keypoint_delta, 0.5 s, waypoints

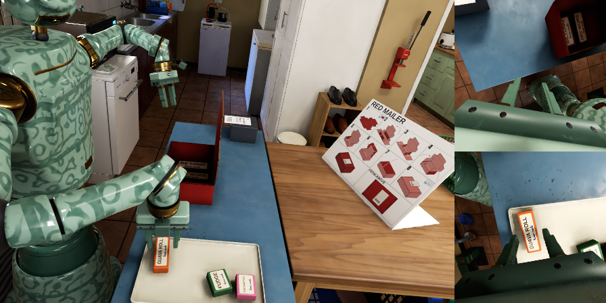R -88 574 537, -2 99 13, 99 0 12, 49. L -172 470 1146, 25 94 -25, -50 -10 -86, 40. Base. Camera 628, 6 50 87, 99 -12 0

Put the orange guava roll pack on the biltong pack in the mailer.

R500534499541501503461501495 L500500500 B500500500
